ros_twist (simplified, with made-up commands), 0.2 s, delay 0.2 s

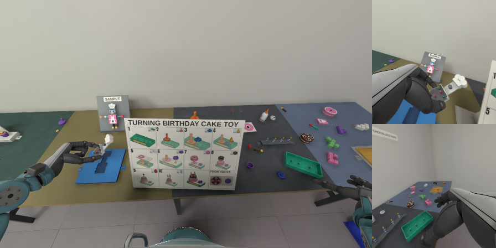R 293 -482 161, 77 0 -64, 5 -100 6, 96, tips 15 -12 123, 20 106 124, 4 99 125. L 401 336 162, 43 -69 -58, -85 -53 0, 24, tips 15 -18 125, 15 -71 125, 6 -45 63. Base. Head 0 48. Camera 139 0 604, 67 0 -74, 0 -100 0

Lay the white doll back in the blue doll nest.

right_twist: {linear: {x: 0.000, y: 0.000, z: 0.000}, angular: {x: 0.00, y: 0.00, z: 0.00}}
right_gripper: {position: 0.072}
right_thumb: {thumb_x: 0.000, thumb_y: 0.000, thumb_z: 0.000}
right_index: {index_x: 0.000, index_y: 0.000, index_z: 0.000}
right_middle: {middle_x: -0.001, middle_y: -0.002, middle_z: -0.013}
left_twist: {linear: {x: 0.000, y: 0.000, z: 0.000}, angular: {x: 0.00, y: 0.00, z: 0.00}}
left_gripper: {position: 0.009}
left_thumb: {thumb_x: 0.000, thumb_y: 0.000, thumb_z: 0.000}
left_index: {index_x: 0.000, index_y: 0.000, index_z: 0.000}
left_middle: {middle_x: 0.000, middle_y: 0.000, middle_z: 0.000}
cmd_vel: {linear: {x: 0.000, y: 0.000}, angular: {z: 0.00}}
head: {pan: 0.00, tilt: 0.00}
